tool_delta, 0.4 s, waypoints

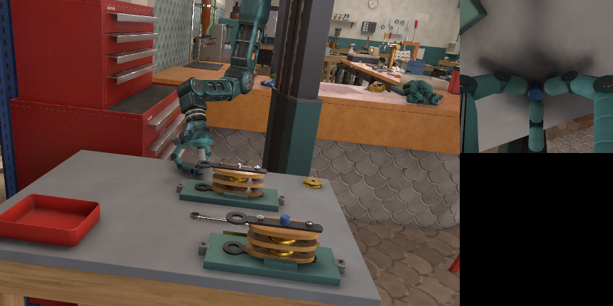R -68 426 1028, 0 100 0, -43 0 90, 23, tips 0 -21 136, 17 10 136, -16 10 136. Base. Camera 1277, 3 33 94, 100 -10 0

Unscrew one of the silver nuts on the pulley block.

R499499487500500500499t500502499i498499498m501499499 B500500500
